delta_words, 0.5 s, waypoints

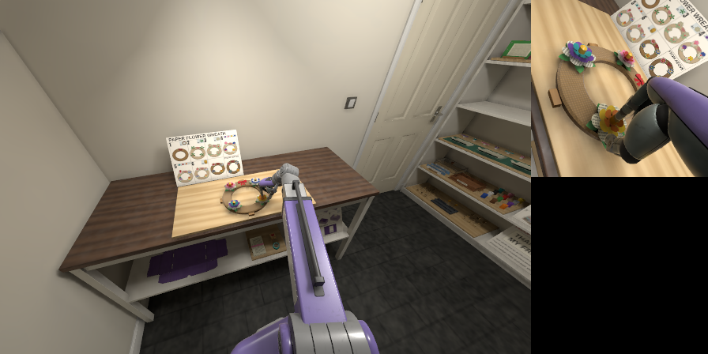R -1 650 660, -2 100 2, -79 -3 61, 10, tips 15 28 122, 15 69 123, 6 37 86, -8 32 78, -18 33 70. Base. Camera 736, 0 62 78, 100 0 0

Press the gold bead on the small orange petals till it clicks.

R right 6 up 31 away 2 tipnear 1 tipright 1 open 19t500486500i501516499m500500499r500500500l500500501 B500500500
